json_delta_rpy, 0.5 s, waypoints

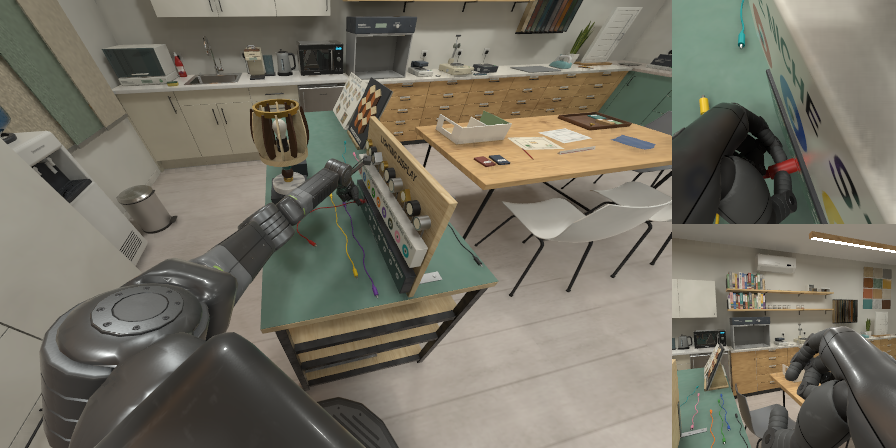R 385 -332 452, 38 79 -49, 79 1 62, 15, tips 17 25 107, 17 68 108, 6 43 75, -10 40 66, -22 39 60. L 682 368 56, 18 -47 -86, -66 -71 25, 0, tips 15 -37 106, 18 -58 109, 6 -45 63, -10 -43 56, -22 -42 51. Base. Head 35 44. Camera 61 47 609, 59 41 -69, 57 -82 0

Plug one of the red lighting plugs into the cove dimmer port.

{"right": {"position": {"x": -0.2, "y": -0.2, "z": 0.1}, "rotation": {"roll": -0.1, "pitch": 0.0, "yaw": 0.0}, "thumb": {"thumb_x": 0.0, "thumb_y": -0.1, "thumb_z": 0.0}, "index": {"index_x": 0.0, "index_y": 0.1, "index_z": 0.1}, "middle": {"middle_x": -0.2, "middle_y": 0.2, "middle_z": 0.5}, "ring": {"ring_x": 0.0, "ring_y": 0.1, "ring_z": 0.4}, "little": {"little_x": 0.3, "little_y": 0.0, "little_z": -0.7}}, "left": {"position": {"x": -0.6, "y": 2.3, "z": 2.7}, "rotation": {"roll": -0.1, "pitch": -0.1, "yaw": -0.1}, "grip": 0.03, "thumb": {"thumb_x": -0.3, "thumb_y": 3.4, "thumb_z": -0.7}, "index": {"index_x": -0.3, "index_y": -2.5, "index_z": -0.3}, "middle": {"middle_x": 0.0, "middle_y": 0.0, "middle_z": 0.1}, "ring": {"ring_x": -0.1, "ring_y": 0.1, "ring_z": -0.3}, "little": {"little_x": 0.5, "little_y": 0.0, "little_z": 0.1}}, "head": {"pan": -0.1, "tilt": -0.1}}
